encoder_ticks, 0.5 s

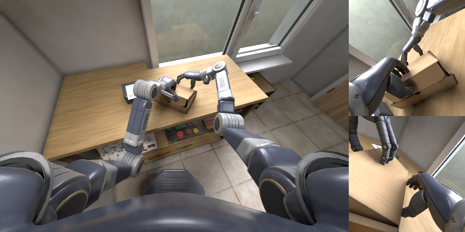R joints 1 55 5 37 53 -79 -66, 651 -57 845, -4 40 -92, 49 81 33, 73, tips 14 3 124, 21 91 126, 4 90 126, -13 91 121, -27 93 108. L joints -16 26 -3 103 6 -75 -5, 544 17 907, 26 -11 -96, -87 41 -28, 43, tips 14 -19 124, 21 -76 125, 4 -79 126, -13 -74 122, -27 -72 109. Torso joints 531. Base. Head 0 58. Camera 101 -1 1378, 53 0 -85, 0 -100 0
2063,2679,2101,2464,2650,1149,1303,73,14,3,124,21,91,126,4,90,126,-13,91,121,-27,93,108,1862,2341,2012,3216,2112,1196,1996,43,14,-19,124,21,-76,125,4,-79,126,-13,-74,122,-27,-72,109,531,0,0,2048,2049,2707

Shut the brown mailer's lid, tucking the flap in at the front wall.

2061,2679,2100,2467,2649,1146,1310,72,20,3,124,21,90,126,4,90,126,-13,91,121,-27,92,108,1866,2321,2012,3221,2113,1139,1995,50,14,-13,124,21,-77,126,4,-80,126,-13,-75,121,-27,-76,109,530,0,0,2048,2047,2707
